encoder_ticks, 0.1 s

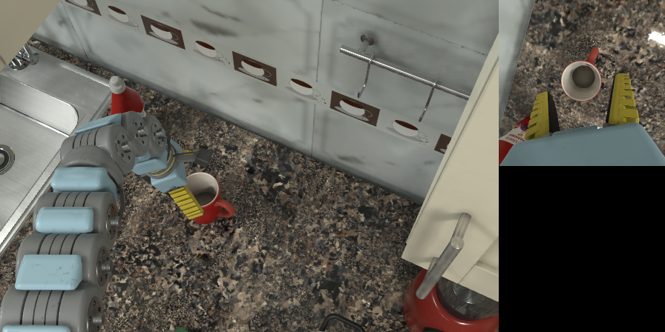R joints 28 30 -27 -5 -18 -22 -96, 795 58 1027, 19 -24 -95, -78 -63 0, 92. Torso joints 434. Base. Camera 417 -336 2144, 37 25 -89, 47 -88 -5
2369,2391,1736,1991,1839,1792,960,92,434,0,0,2048

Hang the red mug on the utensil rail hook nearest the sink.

2332,2378,1771,1995,1812,1798,935,92,434,0,0,2048
